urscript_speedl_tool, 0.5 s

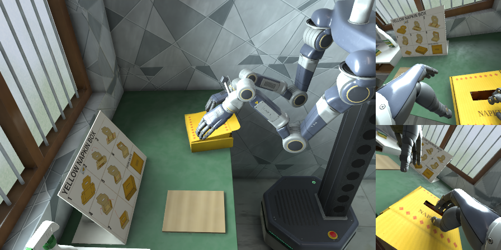R 79 833 1109, -28 93 -23, -91 -33 -24, 19, tips 15 30 124, 21 63 125, 4 64 125, -13 64 121, -28 65 109. L 49 770 956, -9 93 34, 91 -7 42, 96, tips 15 12 123, 21 -106 124, 4 -106 125, -12 -107 122, -27 -103 103. Base. Camera 1730, -4 62 79, 100 6 0

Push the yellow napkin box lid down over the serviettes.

speedl(in_tool([-0.003, -0.015, 0.023, -0.08, -0.13, 0.03]), a=5) # right
rq_move(197) # right
set_thumb([0.000, 0.000, 0.000]) # right
set_index([0.000, 0.000, 0.000]) # right
set_middle([0.000, 0.000, 0.000]) # right
set_ring([0.000, 0.000, 0.000]) # right
set_little([0.000, 0.000, 0.000]) # right
speedl(in_tool([0.087, -0.062, 0.116, -0.43, -0.26, 0.69]), a=5) # left
rq_move(0) # left
set_thumb([0.000, 0.000, 0.000]) # left
set_index([0.000, 0.000, 0.000]) # left
set_middle([0.000, 0.000, 0.000]) # left
set_ring([0.000, 0.000, 0.000]) # left
set_little([0.000, 0.000, 0.000]) # left
set_base([0.000, 0.000, 0.000])
